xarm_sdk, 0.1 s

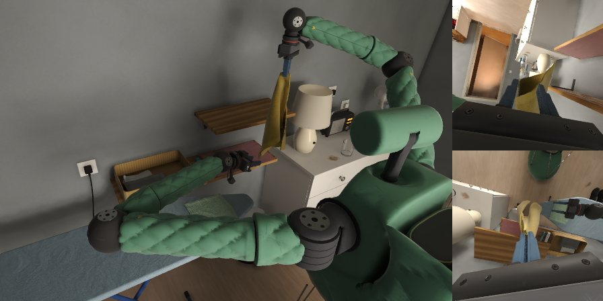R 656 -110 611, 0 0 -100, -47 88 0, 3. L 600 50 249, 16 -92 -35, 99 17 0, 39. Base. Camera -255 733 975, 72 -45 -53, -50 -86 4
right.set_servo_cartesian([656.4, -110.3, 611.3, 179.8, 0.2, -152.1])
right.set_gripper_position(21)
left.set_servo_cartesian([599.6, 49.8, 249.4, -179.7, 69.3, 99.9])
left.set_gripper_position(298)
base.move(0.0, 0.0, 0.0)

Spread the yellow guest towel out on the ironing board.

right.set_servo_cartesian([656.3, -110.3, 611.5, 179.8, 0.3, -152.0])
right.set_gripper_position(0)
